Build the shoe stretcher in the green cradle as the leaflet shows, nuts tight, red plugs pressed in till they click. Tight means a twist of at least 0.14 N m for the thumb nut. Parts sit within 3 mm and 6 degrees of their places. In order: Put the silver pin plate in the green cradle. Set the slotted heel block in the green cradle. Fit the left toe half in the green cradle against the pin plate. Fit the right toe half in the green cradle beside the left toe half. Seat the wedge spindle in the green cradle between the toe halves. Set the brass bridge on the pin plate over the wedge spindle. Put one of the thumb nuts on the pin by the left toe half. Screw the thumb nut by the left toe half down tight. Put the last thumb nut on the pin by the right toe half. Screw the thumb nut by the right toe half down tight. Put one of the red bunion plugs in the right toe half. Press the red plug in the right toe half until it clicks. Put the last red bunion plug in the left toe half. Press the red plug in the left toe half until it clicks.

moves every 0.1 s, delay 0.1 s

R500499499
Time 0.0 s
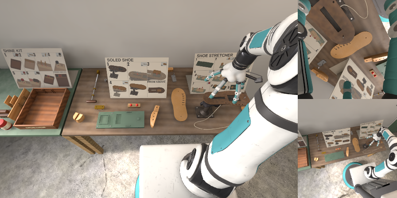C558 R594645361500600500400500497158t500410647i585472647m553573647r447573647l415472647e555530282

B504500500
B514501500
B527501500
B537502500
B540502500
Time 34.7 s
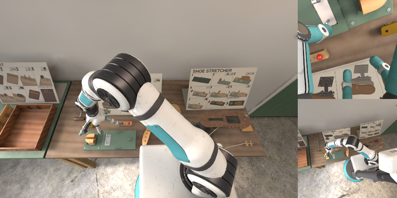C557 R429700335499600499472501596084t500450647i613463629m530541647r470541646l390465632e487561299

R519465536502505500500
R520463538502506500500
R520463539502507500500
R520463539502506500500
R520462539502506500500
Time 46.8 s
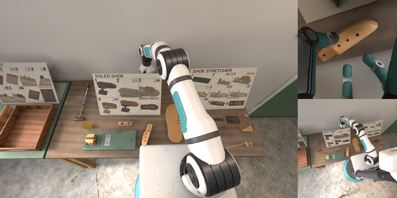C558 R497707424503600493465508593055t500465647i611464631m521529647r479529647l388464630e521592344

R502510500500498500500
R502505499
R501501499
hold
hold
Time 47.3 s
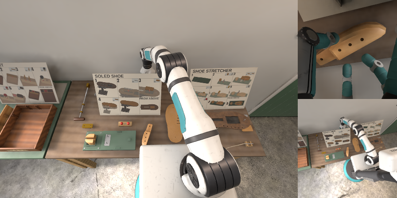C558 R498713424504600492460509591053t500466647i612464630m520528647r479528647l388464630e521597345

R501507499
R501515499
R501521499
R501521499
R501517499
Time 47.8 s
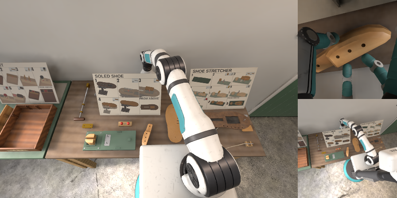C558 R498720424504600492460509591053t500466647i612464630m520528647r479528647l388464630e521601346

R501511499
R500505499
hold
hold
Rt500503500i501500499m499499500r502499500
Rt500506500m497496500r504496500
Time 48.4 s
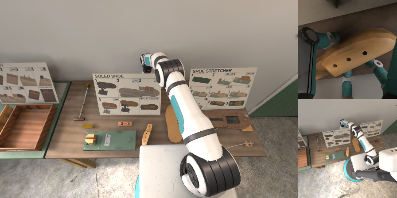C558 R498724424504600493460508591052t500466647i612464630m520528647r479527647l388464630e521606347

hold
Rm497496500r504496500
Rt500499500m497496500r503496500
Rm497496500r503496500
Rt500503499m500499499r501499499
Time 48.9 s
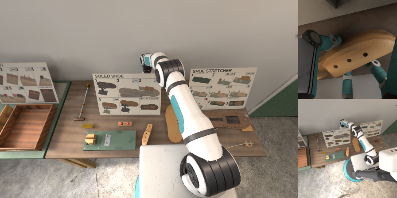C558 R498724424504600493460508591042t500470647i611464631m517524647r483523647l388464630e521606347

Rt500508497i501500499m499498498r502498498l501500500
Rt500512495i498501502m498496497r503495497l503501503
Rt500512495i495502504m496493497r504493497l506502506
R501497500i493502505r503492497l507502505
R501489500i493502505l506502505
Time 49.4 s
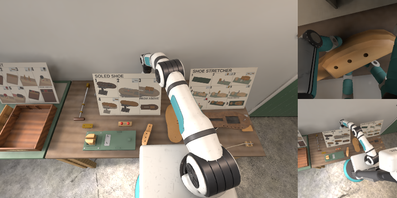C558 R498724424504600492460509591039t500472646i607466635m515523646r485522646l393465635e521606347

R501481499i494502504l506502505
R501480499i494502504m497493497l506502504
R501484499i493502504l504501503
R501491499i493502504
R501496499i493502504l503501501
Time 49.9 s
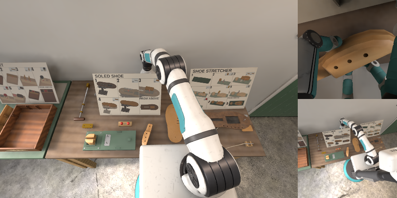C558 R498717424504600493460508591039t500472646i597469641m515523646r485522646l401468640e521600346

Ri493502504m498493497r502491496l500501500
R501498499
R501497499l503501502
R501491499500505500500t500510496r502492497l503501502
R501485499500511500500
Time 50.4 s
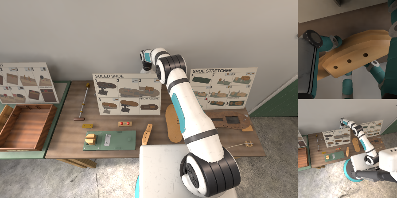C558 R498716424504600492461509592038t500472646i590471645m515522646r485522646l403469642e521600346

R501480499500519500500
R501479499500524500500
R501477499500523501500
R501478499500519501500
R501477499501511500500
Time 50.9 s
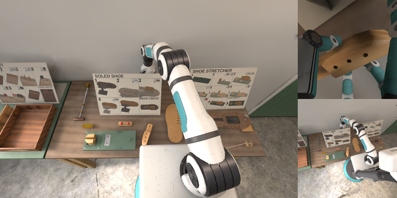C558 R498706424500600492496508600038t500472646i590471645m515522646r485522646l405469643e522593345

R501476500503503500500
R500475501
R501473502501500500500m499492498
R501466500
R501457497501500500500
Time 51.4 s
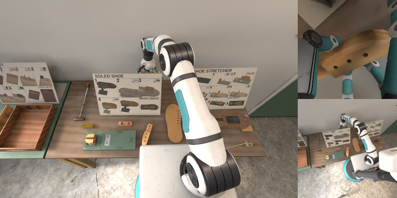C558 R498693425500600495503505600038t500472646i590471645m515522646r485522646l405469643e523584342

R501452495504500500500
R501451496507500500500
R501452497507500500500
R501454498505499500500
R500463497502497500500r501491497
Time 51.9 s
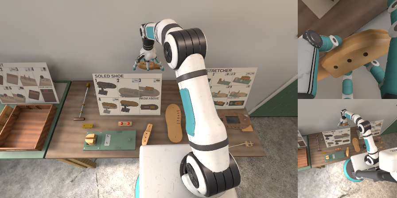C558 R498671424500600503503497600038t500472646i590471645m516522646r485522646l405469643e525566333

R499472494500495500500
R496478488500490500500
R493480481500484500500
R490482473499478500500
R487485467498474500500
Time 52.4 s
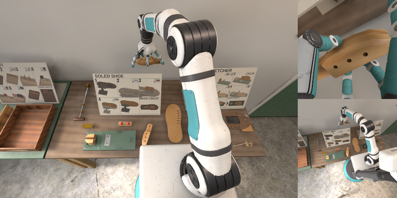C558 R496656420499600505487495599038t500472647i590471645m515522646r484521646l405469643e526556325

R484489461498471499500
R482493456499468499500
R481495453499466499500
R480497452499465499500
R480498452499465499500
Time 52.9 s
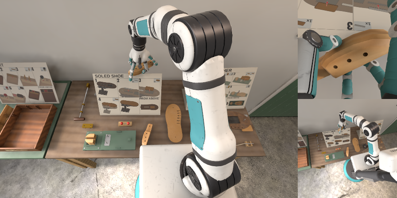C558 R486652396499600502431497573038t500472647i590471645m515522646r484521646l405469643e525545312

R481499452498465499500
R482500454498466499500
R482502456499468499500
R482505457500468499500
R483508457500468499500
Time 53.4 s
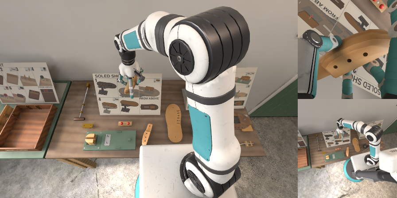C558 R476652374500600500403500524038t500472647i590471645m515522646r484521646l405469643e523538299

R483513458500468499500
R484517459499468499500m500492497r501492497
R485520462500468499500
R486523465500469500500
R487528467500469500500
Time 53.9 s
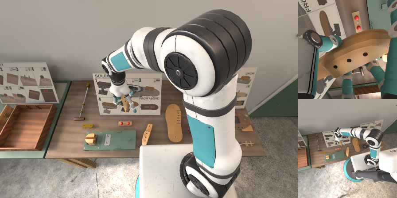C558 R466662351502600502409503459038t500472647i590471645m516521646r484521646l405470643e520536292

R487531469501468500500
R488535470501468500500
R490537472501467499500
R490540473501466500500
R490541474501466500500
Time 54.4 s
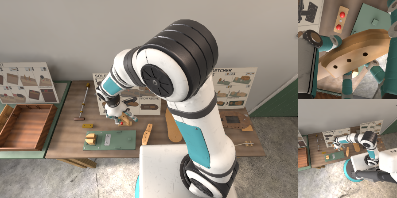C557 R459681335502600504449505414038t500472647i589471645m516521646r484521646l405470643e511539292

R492542476501466500500
R493542478501468501500
R495537484501475501500
R496530489501483501500
R498522494500491501500r500491497
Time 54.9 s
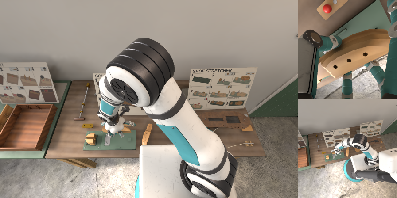C557 R455703325499600506502506400038t500472647i589471645m516521646r484521646l405470643e497549295

R500514497
R501506500
hold
hold
hold
R501499498501500500500
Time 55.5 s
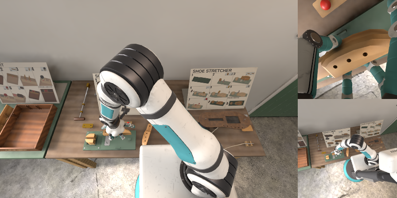C557 R455709324498600506507506400038t500471647i589471645m516521646r484521646l405470643e493554297

R501498497502500499500
R501498496
R501498496501500499500
R501499497501499499500
R501500498
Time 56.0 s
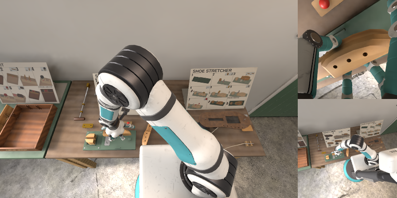C557 R455709323500600508507508401038t500471647i589471645m516521646r484521646l405470643e492553296

R501502499
R501503500
R501504500
R501504499
R501504499
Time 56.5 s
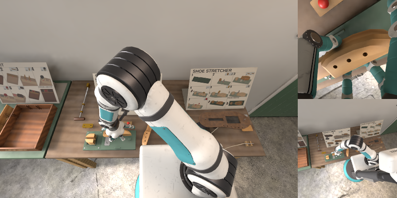C557 R455710322500600508508508401038t500471647i589471645m516521646r484521646l405470643e491555296

R501504499
R501504500
R501504500
R501504499
R501504499
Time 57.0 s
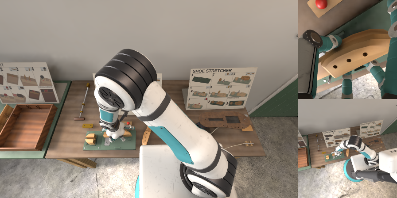C557 R455713322500600508508508401038t500471647i589471645m516521646r484521646l405470643e489557297

R501503499
R501503500
R501504500
R500504500
R500503499
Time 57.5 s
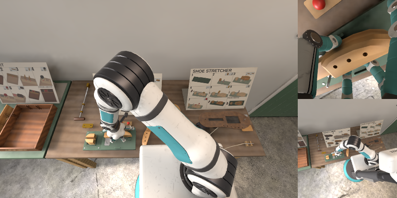C557 R455716322500600508508508401038t500471647i589471645m516521646r484521646l405470643e488559298

hold
hold
hold
R502499500499501500500t500511495
R501499500498501499500
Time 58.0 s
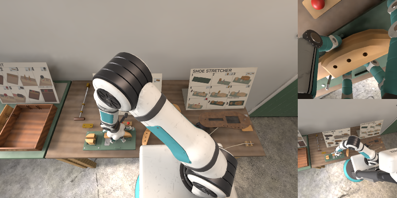C557 R455717322500600508508508401038t500471647i589471645m516521646r484521646l405470643e487559298

R501500499498501499500
R501502499
R501502500499499500500r500492498
R500500500500498500500
R501500501501498502500
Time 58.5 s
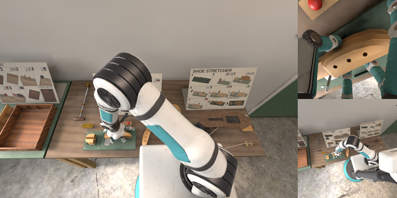C557 R455718322501600505508505400038t500471647i589471645m516521646r484521646l405470643e487561299

R502502500502499504500
R502502499502500504500
R501500498502501503500
hold
R501499499500500500500
